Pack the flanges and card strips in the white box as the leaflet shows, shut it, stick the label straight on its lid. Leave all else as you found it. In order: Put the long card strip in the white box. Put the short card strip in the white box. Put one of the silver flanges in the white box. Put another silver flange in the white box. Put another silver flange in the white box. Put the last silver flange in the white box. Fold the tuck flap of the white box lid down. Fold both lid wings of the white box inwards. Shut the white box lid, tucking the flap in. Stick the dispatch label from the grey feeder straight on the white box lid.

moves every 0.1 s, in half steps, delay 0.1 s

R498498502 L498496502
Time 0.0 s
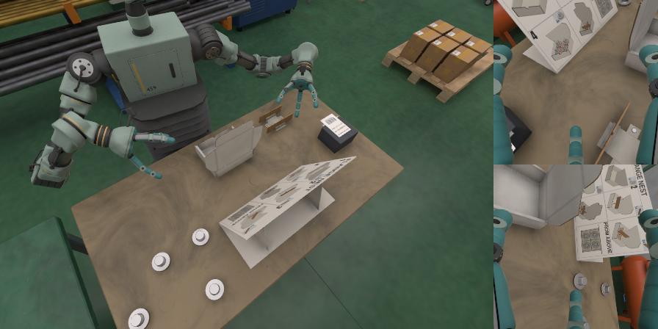C558 R439650358589546504520469407142t500418647i571541647m429541647e339674350 L555665425481541411405468505142t500582647i571459647m429459647e525685513

R498492502 L498492502
R498480502e500484500 L498480500e502482498
R496464500e500466502 L498462500e500466498
R496446500e500450500 L496444500e502448498
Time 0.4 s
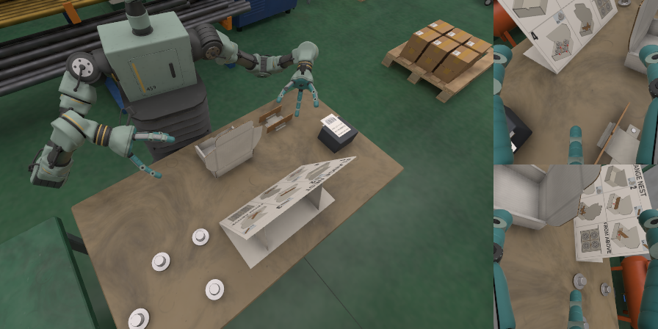C558 R439645358589546504520469407142t500418647i571541647m429541647e339671350 L556661425481541411406468505142t500582647i571459647m429459647e526682513

R496436500e502440496 L496434502e506442500
R498436502e504442494 L496436502e506444500
R498444502e502448498 L498444502e502448498
R498450502e500452502 L498448500e500450498
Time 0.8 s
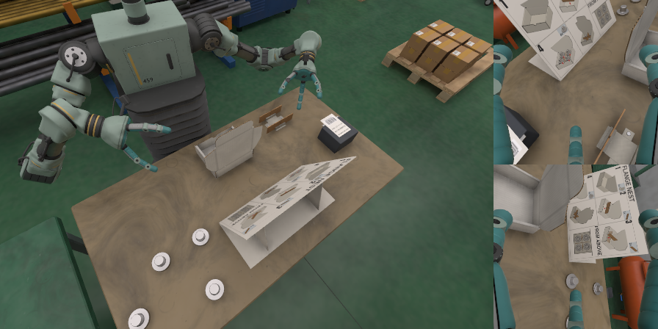C558 R439636358589546504520469407142t500418647i571541647m429541647e340661349 L555651425481541411406468505142t500582647i571459647m429459647e526672513

R496450502e498452502 L498448500e500450498
R496450500e498452502 L496450500e500450500
R496460500e496462508 L496460502e494456500
Re496478508
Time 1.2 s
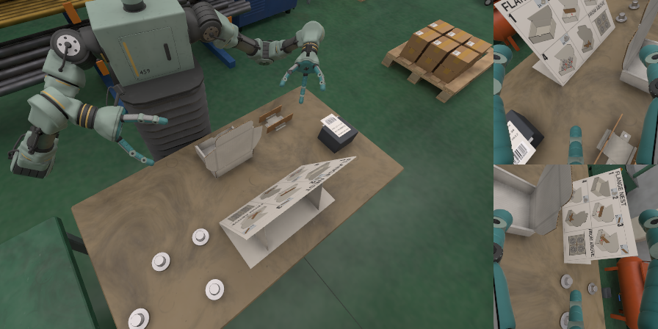C558 R439628358589546504520469407142t500418647i571541647m429541647e339652350 L555643425481541411406468505142t500582647i571459647m429459647e526663513

R498492502
hold
hold
hold
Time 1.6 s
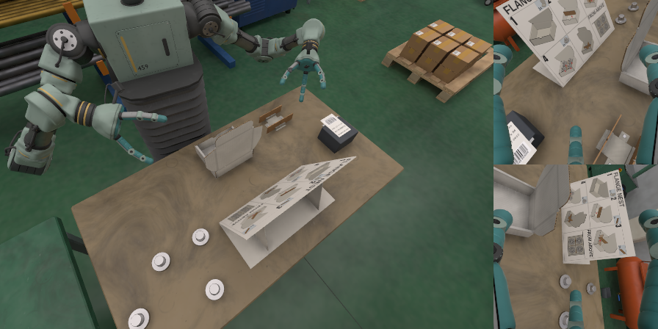C558 R439627358589546504520469407142t500418647i571541647m429541647e339651350 L555643425481541411406468505142t500582647i571459647m429459647e525662513

hold
B499500501
B492503506
B479508515
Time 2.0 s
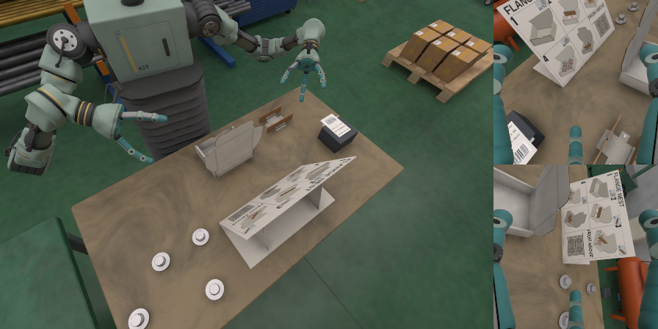C558 R440628359589546505521469407142t500418647i571541647m429541647e340651351 L556643427482542411405468504142t500582647i571459647m429459647e525662515

B465513525
B453517534
B445520539
R500494508 B443521541
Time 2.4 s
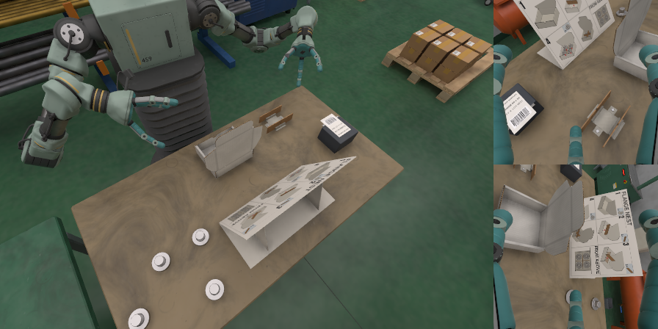C558 R446627385588546513530468410142t500418647i571541647m429541647e347651363 L555642464491541409405468495142t500582647i571459647m429459647e516662544

B446519538
B455516533
B467512524
B482506514
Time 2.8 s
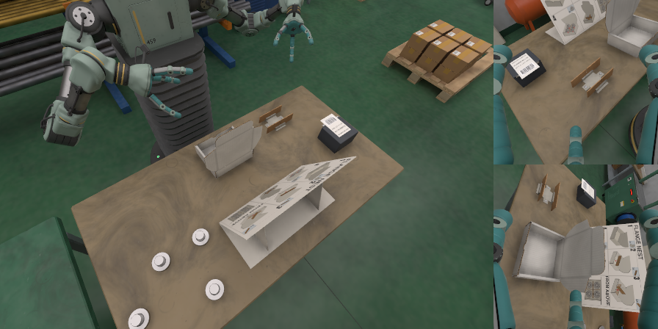C558 R450626405587546520537468413142t500418647i571541647m429541647e354651378 L552642493498541409406468488142t500582647i571459647m429459647e506662572

hold
hold
hold
hold
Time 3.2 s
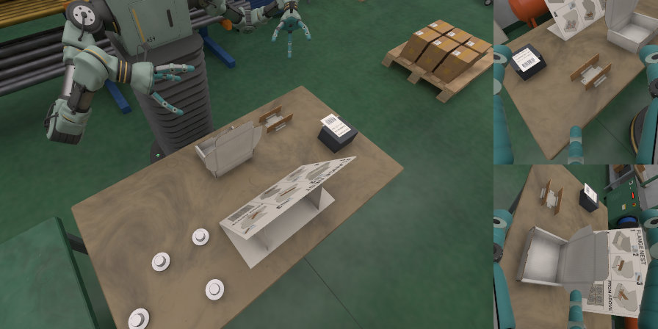C558 R451627404586546521538469413142t500418647i571541647m429541647e354651379 L552643493498542409406468487142t500582647i571459647m429459647e505662575

hold
hold
hold
hold
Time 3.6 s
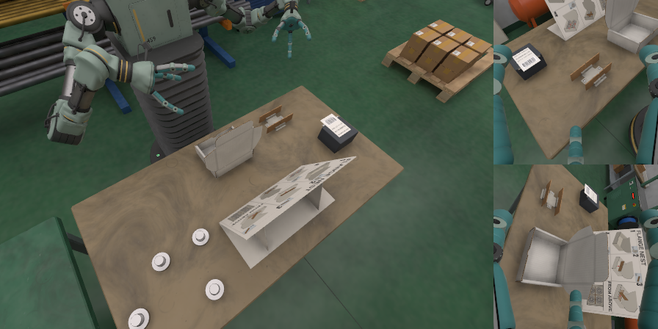C558 R451627406586546521538469413142t500418647i571541647m429541647e354651379 L552642495499541409406468487142t500582647i571459647m429459647e505662575

R496500498502500500500t500501500i499500500m501500500 L496496496t500499500i499501500m501500500
R490506506508496506500t500509500i492496500m508496500 L486494498500506506500t500491500i492505500m508505500
R480514516516492512500t500512500i490494500m510494500 L468490497500514512500t500488500i490506500m510506500
R466528531532484523500t500511500i491494500m509494500 L442482493502528524500t500489500i490506500m510506500
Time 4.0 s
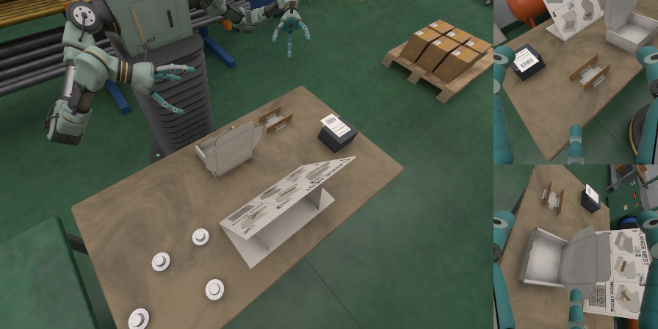C558 R450628407584548525540474412132t500426647i564537647m436537647e354651379 L550642494494541409407465490132t500574647i564463647m436463647e505662575

R453536543547476533500t500508499i491495499m509495499 L420476487503542536500t500492500i491505500m509505500
R441532553561468539500t500506500i491495500m509495500e492520514 L402464488503554550500t500494500i490505500m510506500
R433518557571462539500t500505500i491495500m509495500e496528518 L394452492501560562500t500495500i490505500m510506500
R427496557579458535500t500506500i490494500m510494500e502534522 L398434502501562570500t500495500i490505500m510505500
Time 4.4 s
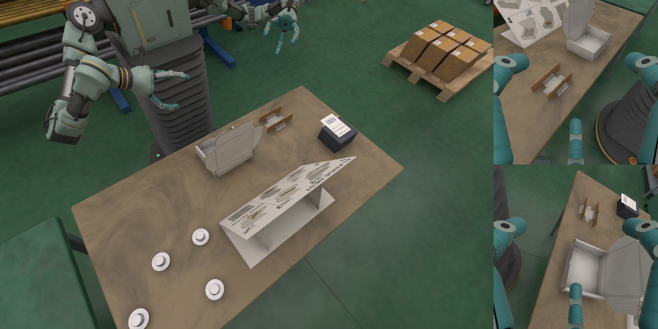C558 R440634416567551555557513419110t500435647i553531647m447531647e352654381 L533637492458536417421440515108t500565647i553469647m447470647e511656574

R421474551581456533500t500507500i490494500m510494500e504536522 L410420509501560576500t500493500i490506500m510505500
R419450541584458529500t500508500i490494500m510494500 L428406517501556580500t500492500i490506500m510506500
R418434531586460527500t500508500i490494500m510494500 L448398519503552582500t500492500i490506500m510506500
R422422517588464527500t500508500i490494500m510494500 L470398514505544582500t500492500i490506500m510506500
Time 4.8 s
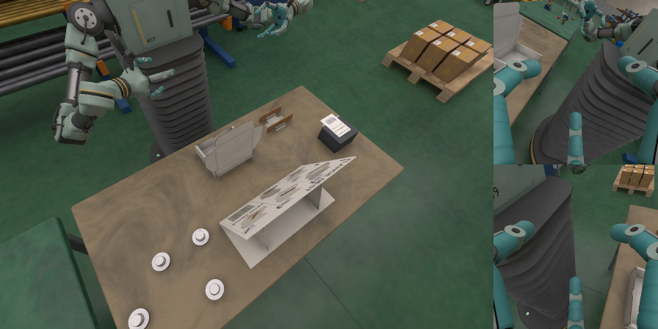C558 R425627425541523588567559454086t500444647i542524647m458524647e352661386 L518621495421506439467412534085t500556647i541476647m459476647e518654568

R426416503588468529500t500508500i490494500m510494500 L490400506507536578500t500491500i490506500m510506500
R436414489587472533500t500508500i489494500m511494500 L506406496509528574500t500491500i490506500m511506500
R444418479583474535500t500511500i489494500m511494500 L518412486511522572500t500489500i489506500m511506500
R456422471579476539500t500512500i489494500m511494500 L528420472517514570500t500488500i489507500m511506500
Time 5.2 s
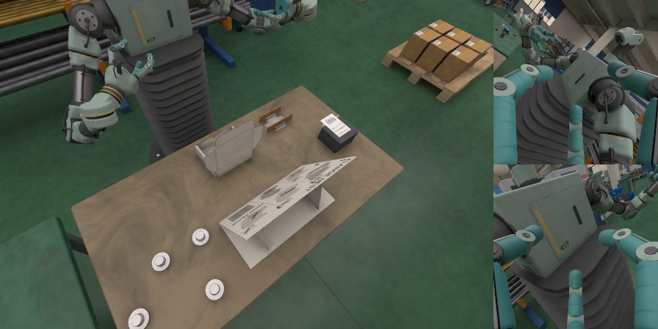C558 R412609423523474594554584510056t500457647i528516647m472516647e353669393 L519601494417466455522407529056t500543647i528484647m472484647e521657560

R465428467575478541500t500512500i495497500m505497500 L533428459521508570500t500488500i490506500m510506500
R477436462573480545500t500512500i495497500m505497500 L537438447527506568500t500487500i495503500m505503500
R487442460571478549500t500513500i496498500m504498500 L539448439529504566500t500487500i496502500m504503500
R497448454571476553500t500503499i494497498m506497498 L543458433531502564500t500497499i495503498m505503498
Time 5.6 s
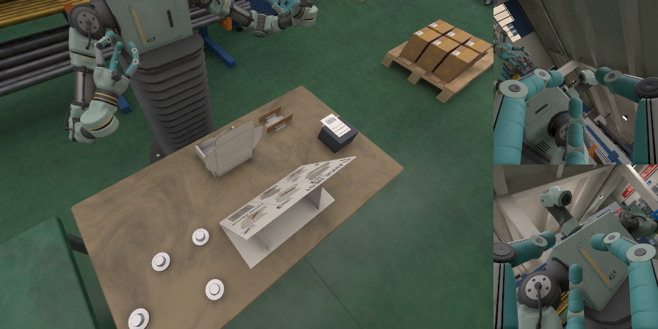C558 R409598417523445580530583548039t500470647i523513647m477513647e348673398 L526591486432445452555418515036t500529647i521488647m479488647e522657558

R505454452571474557500t500511496i482490492m518490492e440490513 L543466429533500561500t500489495i484510492m516510492
R515464450571472559500t500503499i497498499m503498499e434482509 L545476425535500563500t500497499i497502499m503502499
R523474448573472561500t500512496i490494495m510494495e432476507 L545486423537500563500t500488497i490506495m510506495
R531486448573470559500t500498502i509505504m491505504e438474505 L545496423537500563500t500502503i508495504m492495504
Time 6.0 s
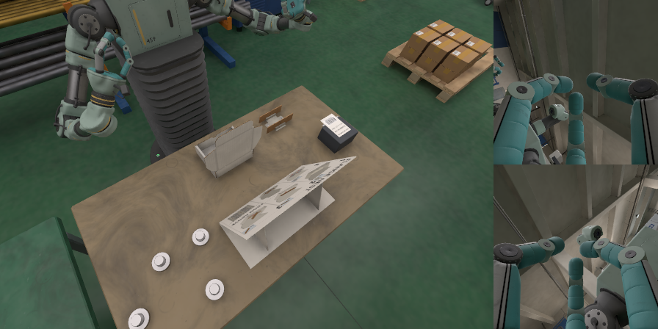C558 R412590407535425556492557581019t500478645i513508644m487508644e337671400 L535586473455434440583444499017t500522645i512493644m488493644e523654559

R537496447575470559500t500498502 L545502423537502563500t500501502
R545508447575468559500 L545510423537502565500
R549518449575468559500 L547518425537502567500
R551530449575470559500 L547530425537500569500
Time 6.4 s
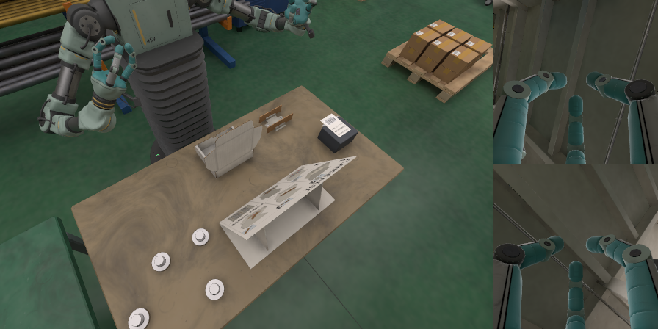C558 R421591396556422529462507592031t500476646i520512647m480512647e327665400 L544587458480436426598483489028t500523647i519489646m482489647e525651560

R551542453577472557500 L545538427537500571500
R553556455577474557500 L543548429537500573500
R553566457579474557500 L541556433537500573500
R551578459579476557500 L539568435537500575500
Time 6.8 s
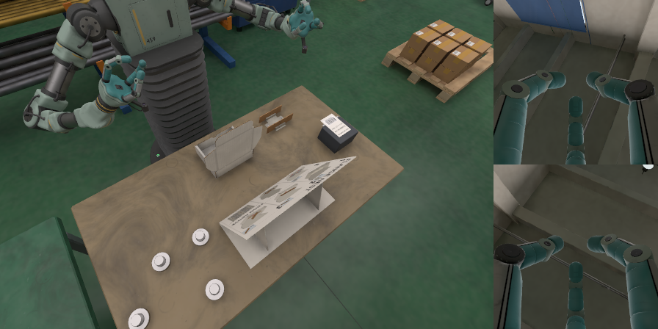C558 R431601387578438507454451574032t500476647i520512647m479512647e320658399 L554596445505451413595530489028t500523647i519489647m481489647e527648559

R549588463579480557500 L535578439537500577500
R545598467577484557500 L531588444537498577500
R540604471577486557500 L525596448537496577500
R532610475575488559500 L519604452539494577500
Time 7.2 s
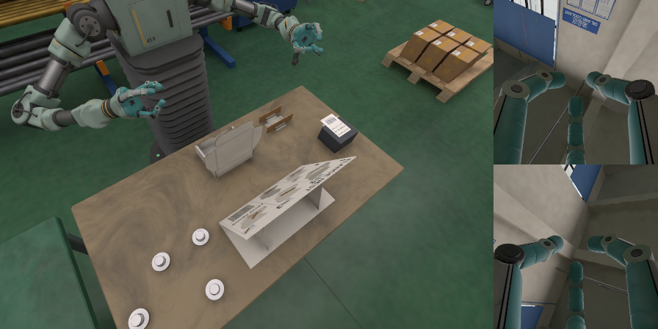C558 R441619380595469494473410535032t500476647i520512647m479512647e317653397 L561612434523479405570572501028t500523647i519489647m481489647e530645555

R526614480573490559500 L511610458541494577500e519490464
R518614482569492559500e503456468 L505614464541494577500
R510612486567494559500e509452464 L500618470543494575500
R502604488563494559500e515450462 L492620476545494573500
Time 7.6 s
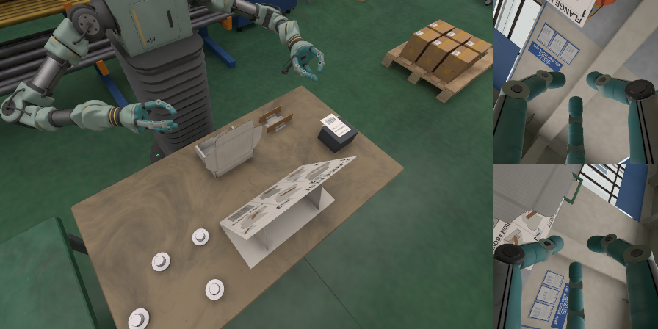C558 R445644376599512495511402486032t500476647i520512647m479512647e317645392 L563637426528521406523593527028t500523647i519489647m481489647e533644549

R496594490557494557500 L486622484547494571500
R492580492551494555500 L478622492547494571500
R488566494545492551500 L474618498547494571500
R482550496539490549500 L468612505549496571500
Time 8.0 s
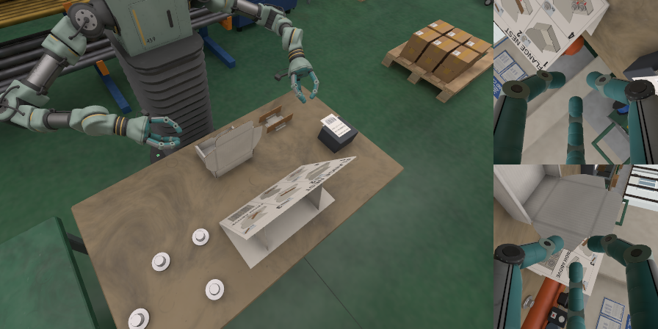C558 R443660375590544507543420458032t500476647i520512647m479512647e321638385 L559661425514556418481582553028t500523647i519489647m481489647e537641542

R476538496535486547500 L464606511551496571500
R474526498529486544500 L460594515549498569500
R474516498523486540500 L458582519549498569500
R478508500514488530500 L460562523545498567500
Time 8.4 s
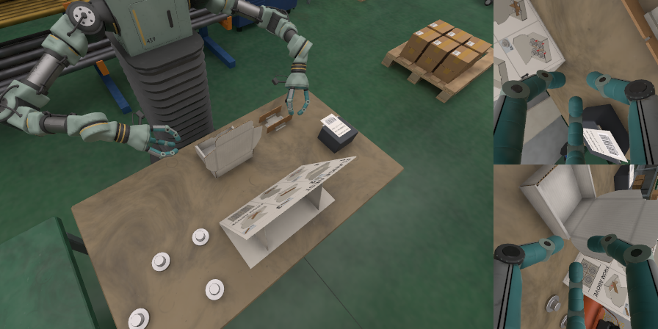C558 R439665375576561522563440451032t500476647i520512647m479512647e326634381 L552677427490576436454553571028t500523647i519489647m481489647e539640532

R484502500508490520500 L462548525545498563500
L466532523539500557500
L472520518535500551500
R498496502 L480508512527502538500
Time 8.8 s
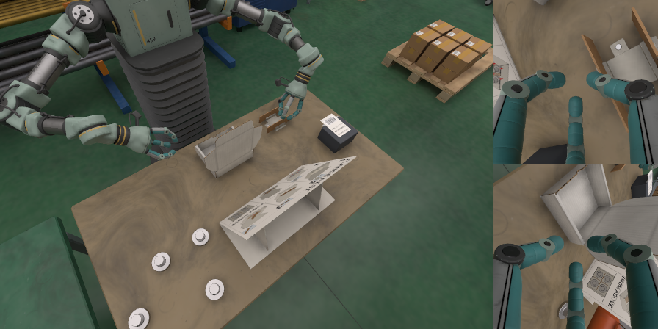C558 R437666375569567528570447451032t500476647i520512647m479512647e329632379 L546685432460581456441514579028t500523647i519489647m481489647e540638522

L486502508518502526500
hold
R498498502
hold
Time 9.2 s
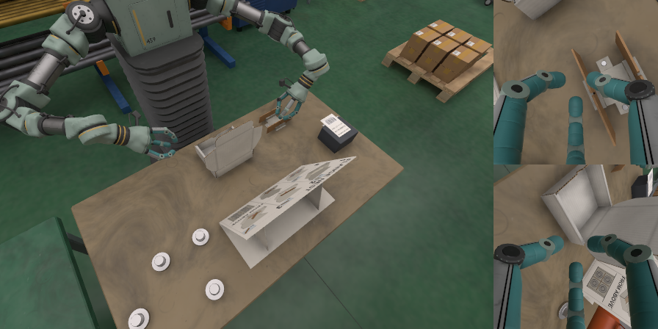C558 R437666375569567527570447452032t500476647i520512647m479512647e329632379 L544685433451579463441500580028t500523647i519489647m481489647e540637517

R498498502
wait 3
L498496502
R498496504 L498494504
hold
hold
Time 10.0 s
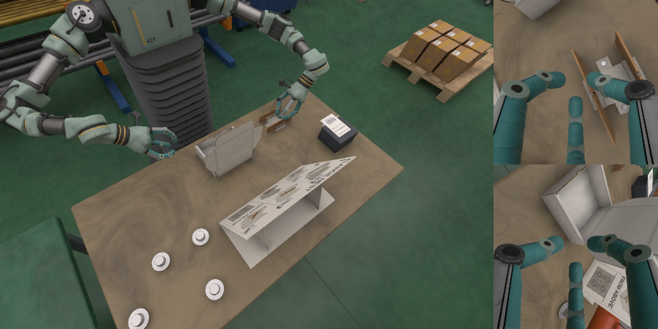C558 R437666375569567527570447452032t500476647i520512647m479512647e328632379 L544685433451579463441500580028t500523647i519489647m481489647e540637517

hold
L496502500
L494510500
L492524498
L490536498500500502500
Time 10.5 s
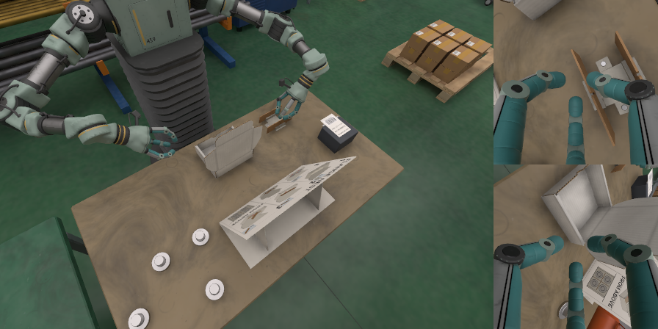C558 R437665375569567527570447451032t500476647i520512647m479512647e328632379 L543686433451579463441500580028t500523647i519489647m481489647e540638517

L490542498
L490544500
L496540500
L498536502t500495500i496502500m504502500
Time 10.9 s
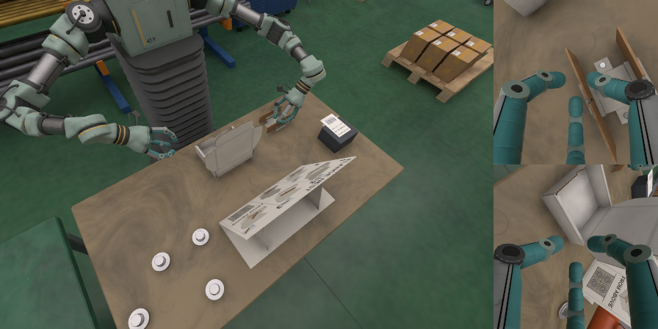C558 R437666375569567527570447451032t500476647i520512647m479512647e328632379 L542694432450578463441500580028t500523647i519489647m481489647e538642516

L498524502
L498514502t500495500i495503500m505503500
Lt500495500i495503500m505503500
Lt500495500i495503500m505503500
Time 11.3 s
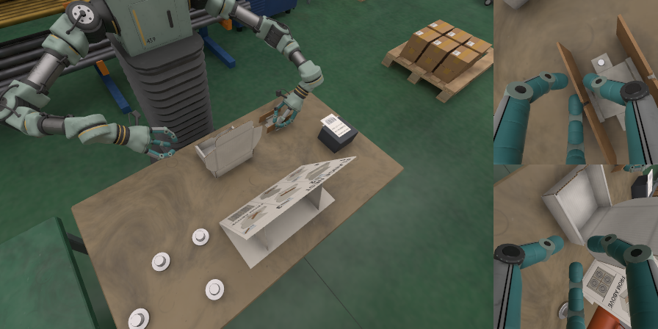C558 R437665375569567527570447451032t500476647i520512647m479512647e328632379 L542698432450578463441500580019t500518647i515491647m485491647e537644515

L498498502t500495500i495503500m505503500
Lt500495500i495503500m505503500
Lt500495500i495503500m505503500
Lt500495500i495503500m505503500
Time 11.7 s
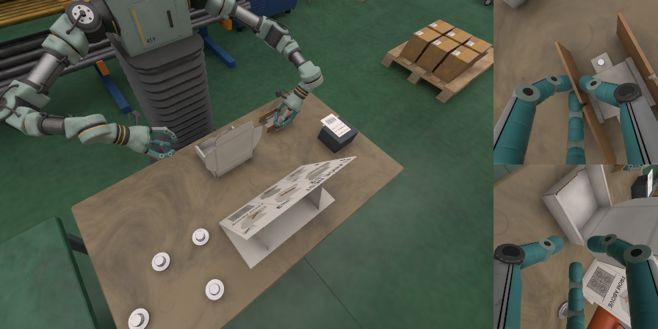C558 R437665375569567527570447451032t500476647i520512647m479512647e328632379 L542699432450579463441500580007t500512647i510494647m490494647e537644515

Lt500500499i494503499m501501499
Lt500495497i494504496m506504496
Lt500489494i488508491m513508491
Lt500482490i483511486m519512486
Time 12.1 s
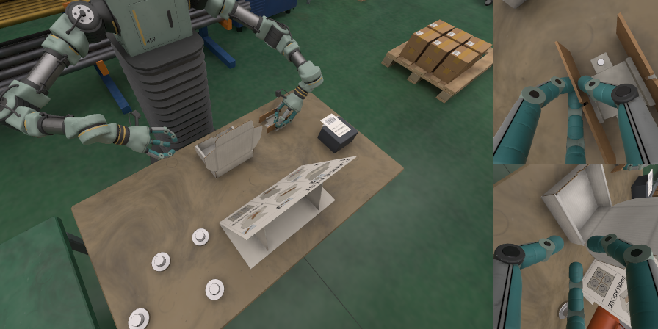C558 R437665375569567527570447451032t500476647i520512647m479512647e328632379 L542699432450579463441500580001t500511647i506496646m493496646e537644515

L498492502i483512486m519512486
L498486500i483512487
L494474498
L486464494
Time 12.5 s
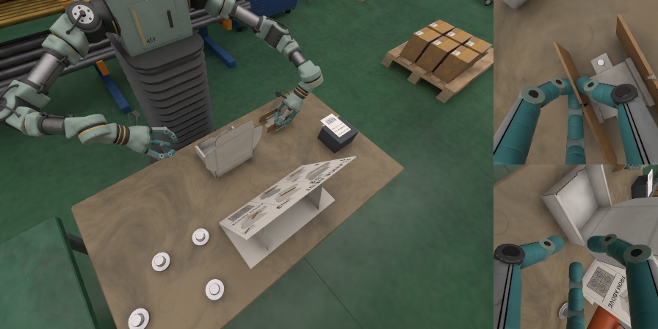C558 R437665375569567527570447451032t500476647i520512647m479512647e328632379 L542698432450579463441500580000t500510646i505496646m494496646e537643516

L468454483i484512488
L448450471
L425448455
L411450447
